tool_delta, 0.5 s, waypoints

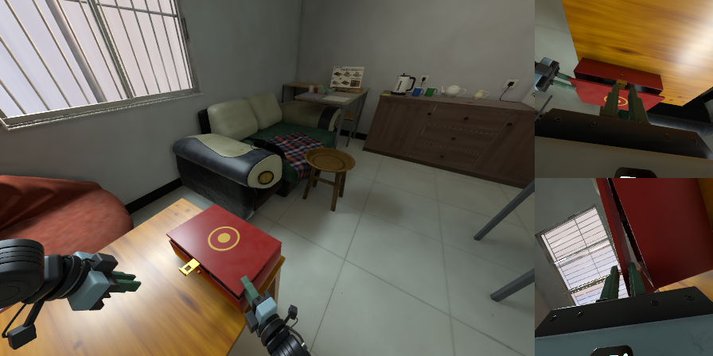R -68 578 260, -58 5 81, -11 98 -14, 17. L -324 446 204, 24 91 35, -82 0 57, 17. Base. Head 5 35. Camera 1248, 0 57 82, 100 0 0

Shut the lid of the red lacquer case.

R500511500502501494499 L500500500 B500500500 E501500
